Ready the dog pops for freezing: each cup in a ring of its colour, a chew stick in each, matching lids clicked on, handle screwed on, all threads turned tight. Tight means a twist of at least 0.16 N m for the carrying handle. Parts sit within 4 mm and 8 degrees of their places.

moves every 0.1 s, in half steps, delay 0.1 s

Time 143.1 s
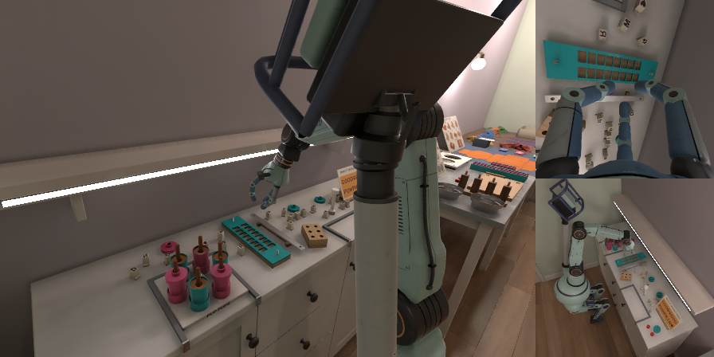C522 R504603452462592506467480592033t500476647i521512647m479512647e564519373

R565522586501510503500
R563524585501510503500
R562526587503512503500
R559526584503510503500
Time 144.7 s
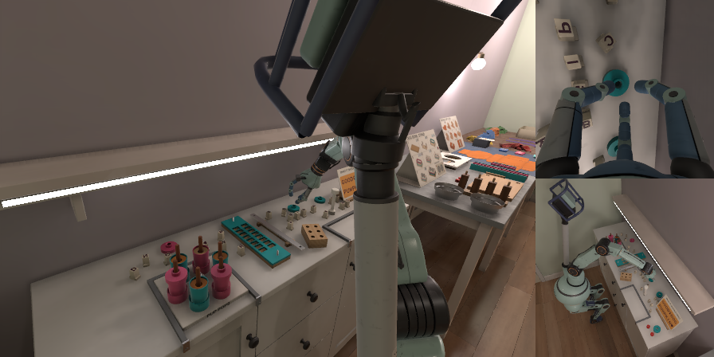C522 R540627510457589517490477597033t500476647i521512647m479512647e567542418

hold
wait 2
R489512503
R479522506
R479528506
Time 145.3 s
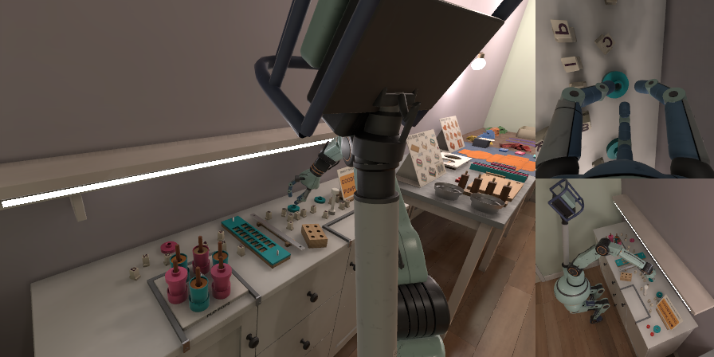C522 R539629510457589517490477597033t500476647i521512647m479512647e566542418

R484528503
R491526501
R497520501
hold
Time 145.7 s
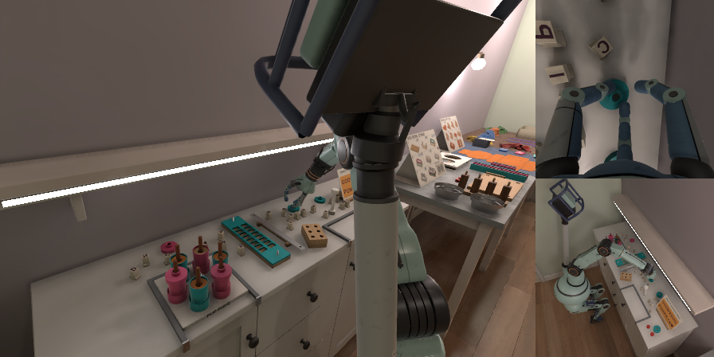C522 R536634511457589517490477597033t500476647i521512647m479512647e565545420

R500504500t500499500
Rt500498500
hold
Rm499500500
Rt500503501i495497500m504497500
hold
R500504500t500504501i495497500m504497500
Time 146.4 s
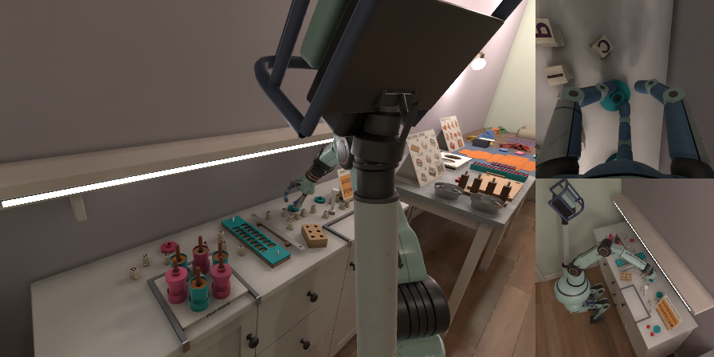C522 R536635511457589517490477597031t500477646i521512647m480512647e565545420

Rt500500499i498499499m502499499
Rt500500499i498499498m502498498
Rt500502499i497498498m504497498
Rt500502500m503497499
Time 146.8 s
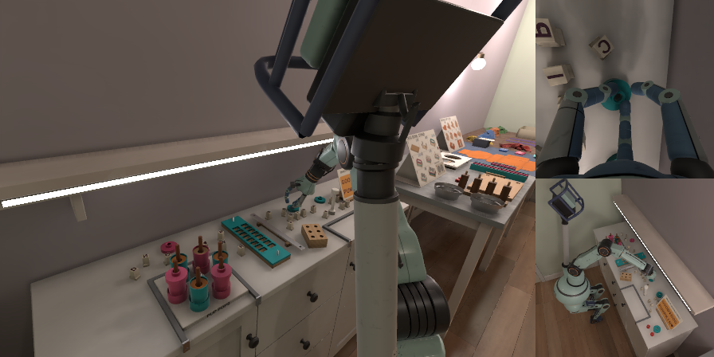C522 R536635511457589517490477597023t500480645i516509646m483511646e565545421

Ri498499500
hold
R501500503
R502496501
R504488499
R508478496
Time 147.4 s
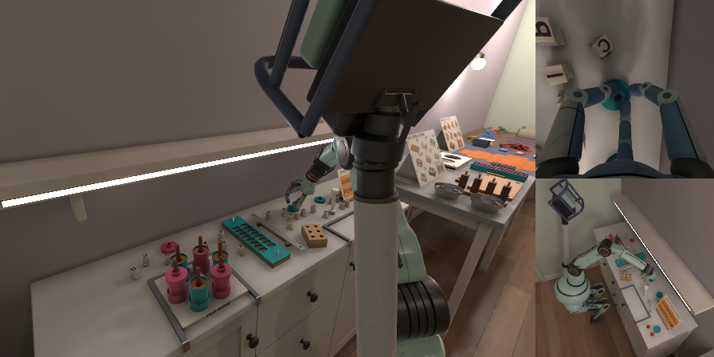C522 R536635511457589517490477597021t500481646i513508645m483511646e565545421

R513470494
R516462490
R511450474500496500500
R498442455500492500500
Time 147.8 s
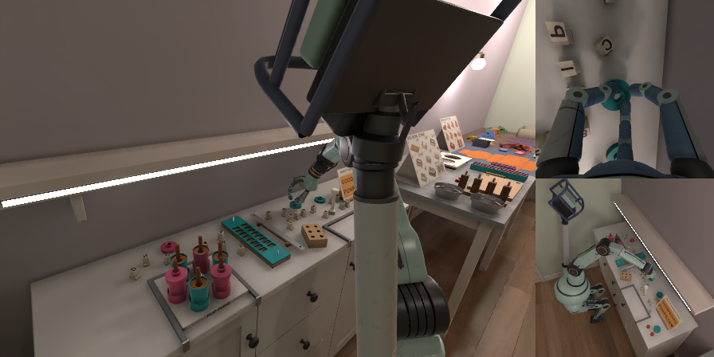C522 R538629510457588517490477597021t500481646i513508645m483511646e566542418

R481438435500488500500
R466446422498486499500
R456454416498484499500
R452458415498484499500
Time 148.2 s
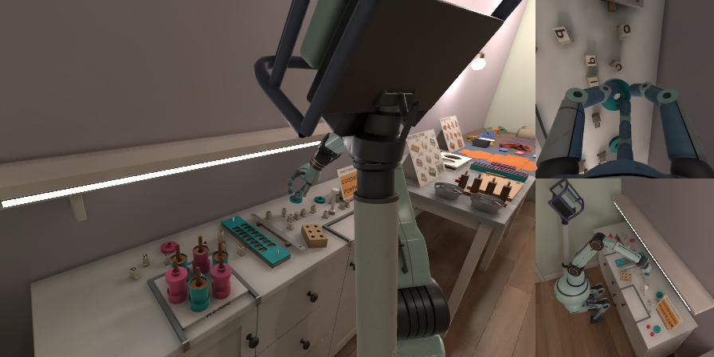C522 R535616497455588513482477596021t500481646i513508645m483511646e565533406

R450462414498484499500
R450466414498486499500m501496499
R445468415498486499500
R445470415500486500500
